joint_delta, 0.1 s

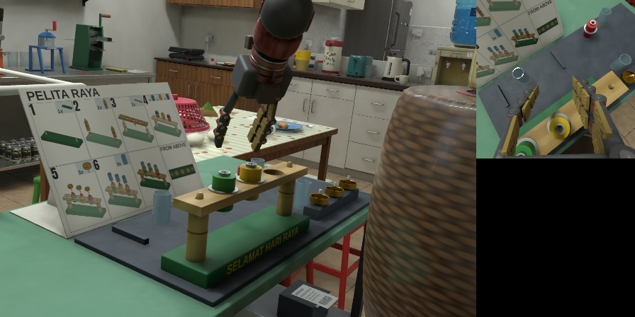R joints -4 -8 74 95 -122 19 -30, 525 -39 211, 48 -25 -84, -45 -89 0, 62. Torso joints 422. Camera -76 680 410, 62 -75 -25, -75 -65 9

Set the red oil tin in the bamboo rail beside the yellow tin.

R547556498439501504494500
